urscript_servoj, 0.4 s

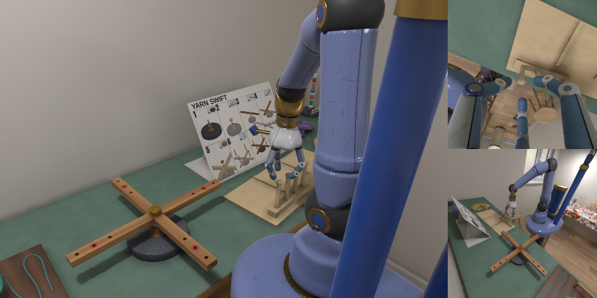R joints 0 4 -35 131 4 47 56, 323 -169 976, 0 1 -100, -6 -100 -1, 43, tips 0 -29 146, 26 14 147, -25 15 147. Torso joints 530. Base. Camera -169 472 1471, 67 -58 -47, -65 -76 1
servoj([-0.0034, 0.0655, -0.6029, 2.2786, 0.0674, 0.8145, 0.9829])
rq_move(179)
set_thumb([0.000, -0.029, 0.146])
set_index([0.026, 0.014, 0.147])
set_middle([-0.025, 0.015, 0.147])
set_torso([0.530])
set_base([0.000, 0.000, 0.0000])

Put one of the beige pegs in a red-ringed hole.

servoj([0.0240, 0.1670, -0.5847, 2.3267, 0.1628, 0.6872, 0.8990])
set_index([0.026, 0.015, 0.147])
set_middle([-0.026, 0.015, 0.146])
set_base([0.000, 0.000, -0.0001])
